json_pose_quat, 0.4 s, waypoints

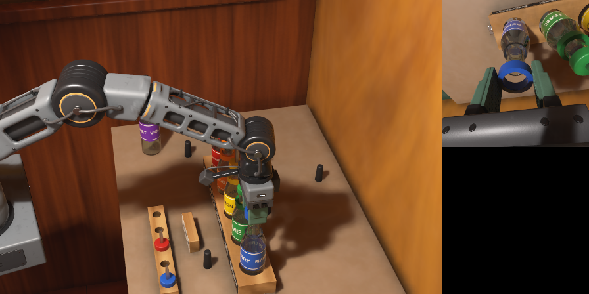R 611 -221 222, 1 0 -100, 18 98 0, 42. Base. Camera 185 -1098 1178, 29 72 -63, 93 -37 0
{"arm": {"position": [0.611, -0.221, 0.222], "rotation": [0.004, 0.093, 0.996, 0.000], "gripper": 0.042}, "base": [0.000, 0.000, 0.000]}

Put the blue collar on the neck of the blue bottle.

{"arm": {"position": [0.611, -0.220, 0.201], "gripper": 0.036}}
